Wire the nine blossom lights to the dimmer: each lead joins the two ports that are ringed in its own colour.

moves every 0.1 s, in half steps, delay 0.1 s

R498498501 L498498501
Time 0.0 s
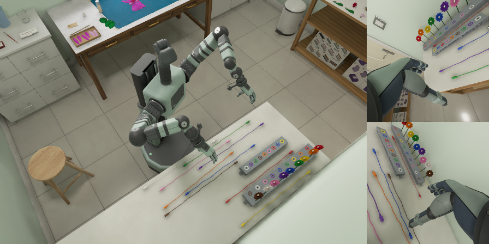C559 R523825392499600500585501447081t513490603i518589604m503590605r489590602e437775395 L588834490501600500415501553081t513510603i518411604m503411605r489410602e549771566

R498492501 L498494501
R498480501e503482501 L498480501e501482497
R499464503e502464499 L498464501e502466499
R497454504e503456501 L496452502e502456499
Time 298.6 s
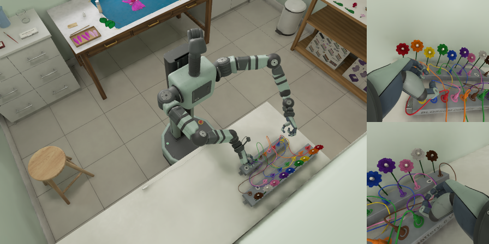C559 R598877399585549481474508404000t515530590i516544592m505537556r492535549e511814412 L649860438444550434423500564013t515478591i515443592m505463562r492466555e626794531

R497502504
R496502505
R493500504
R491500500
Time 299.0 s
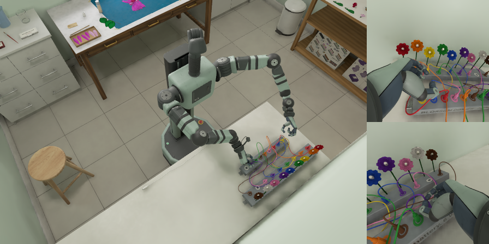C559 R597878400585549481474508404000t515530590i516544592m505537556r492535549e512815412 L649860438444550434423500564013t515478591i515443592m505463562r492466555e626794531

R493502499
hold
R496502502
R496504505
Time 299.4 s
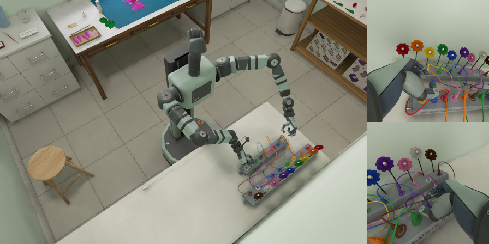C559 R597878400585549481474508404000t515530590i516544592m505537556r492535549e511815412 L649860438444550434423500564013t515478591i515443592m505463562r492466555e626794531

R494504505t500505498i501495497m500501499
R493504504t500506498m500501498r500500499
R495504503500500500500t500506497i501494496
Rt500507497i500493496m500500498r500501498
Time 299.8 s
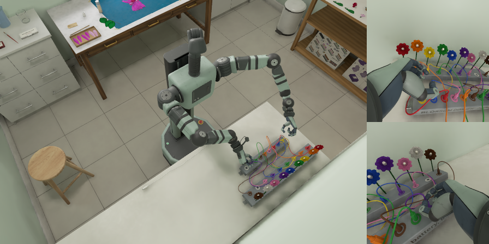C559 R596879400585549481474508404000t515530590i517544592m505537555r492535549e511815412 L649860438444550434423500564013t515478591i515443592m505463562r492466555e626794531

R496504502
hold
hold
R499504503
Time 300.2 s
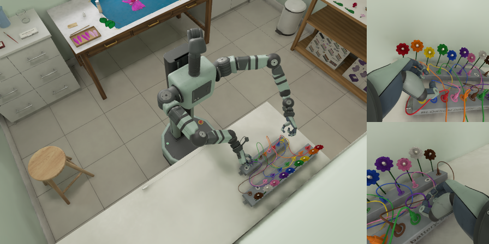C559 R596879400585548481474508404000t515530590i516544592m505537553r492536547e511815412 L649860438444550434423500564013t515478591i515443592m505463562r492466555e626794530

R501504502
R502510504
R498518505
R496522505
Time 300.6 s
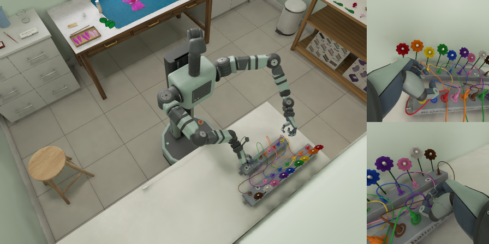C559 R596879400585548481474508404000t515530590i516544592m505537553r492536547e511815412 L649860438444550434423500564013t515478591i515443592m505463562r492466555e626794530

R494526505
R495530507
R495528507
R496528509
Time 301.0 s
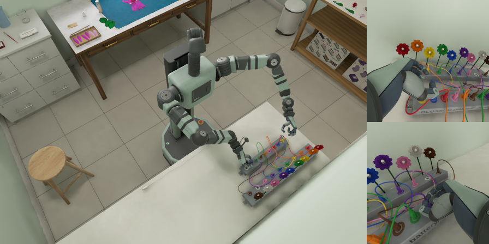C559 R596881400586547480473507404000t515530590i516544591m505537553r492536547e512816413 L649860438445550434423500564013t515478591i515443592m505463562r492466555e626794530

hold
R497518506 L499500498
R496510505
R497504504
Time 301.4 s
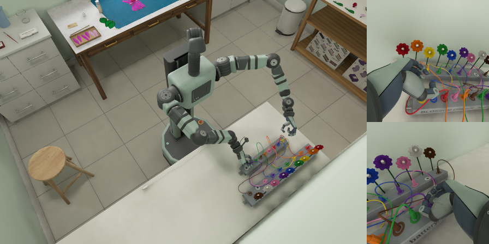C559 R596881400586548480473507404000t515530590i516544591m505537553r492536547e512816413 L649860438444550434423500564013t515478591i515443592m505463562r492466555e626795530

R499500503
hold
hold
hold
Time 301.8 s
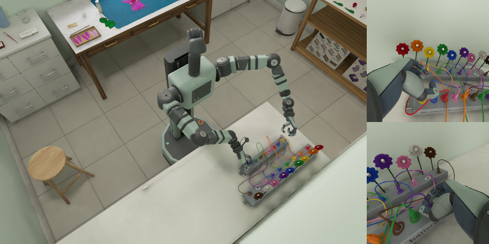C559 R596881400585549481474508404000t515531590i516544592m505537553r492536547e512816413 L649860438444550434423500564013t515478591i515443592m505463562r492466555e626794530

hold
Re518486513
Re533470525
R499500503e536466531
Re537466533
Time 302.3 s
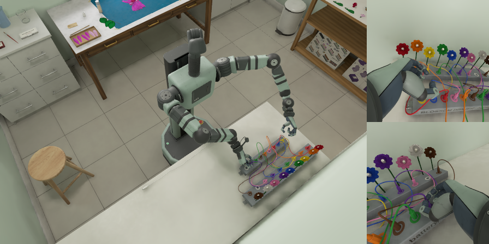C559 R596881400585549481474508404000t515531590i516544592m505537553r492536547e515813415 L649860438444550434423500564013t515478591i515443592m505463562r492466555e626794531

Re540466538
Re536470542 L496498500
R498498501t500502499i500499498m500500502r500499502 L493498499503502496500
R498494501t500496501i499507500m500500505r500498505 L488498499507502492500
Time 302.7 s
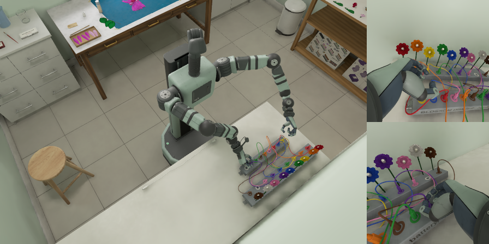C559 R596881400585549481474508404000t515531590i516544592m505537553r492536547e522805422 L649860438444550434423500564013t515478591i515443592m505463562r492466555e626794531

R494492501t500492501i499512500m500499507r500499506 L481496498511502486500
R486486503t500491501i499512500m500500504r500499505 L477496499512504485500
R475478508t500494500i499507500m500500505r500499504 L475496499513506482500e494472492
R464466512t500498500i500502500 L475496499517506480500e491466491
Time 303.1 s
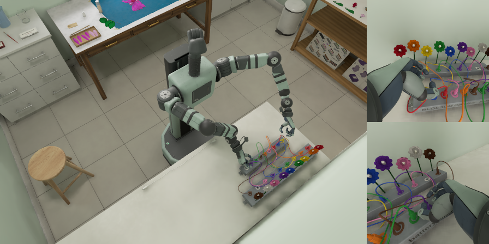C559 R594879401585549481474508404011t514523591i515556592m505537559r492534554e522803422 L645860437449561440425503566013t515478591i515443592m505463562r492466555e625789530

R457444518 L475496499517504480500
R456428523e485448492 L472498499516504478500
R456428520499498503500e491436505 L472498499516504478500
R456440511497496511500e490428512 L475496499517504480500
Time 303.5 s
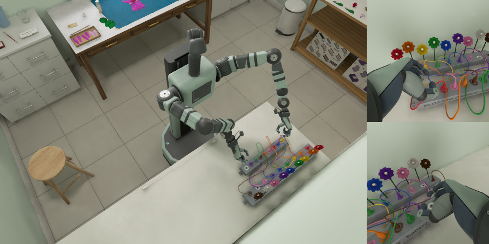C559 R586866405585549482475508404012t514522591i515557592m505537563r492534555e518795419 L640861437458575450428506569013t515478591i515443592m505463562r492466555e623781528

R452464491496494518500e471444492 L475496499517506480500
R447488471495490525500e457458477 L474498498517506480500
R443504460494488532500 L473498496517504480500
R442510453493488535500 L473498496516504478500
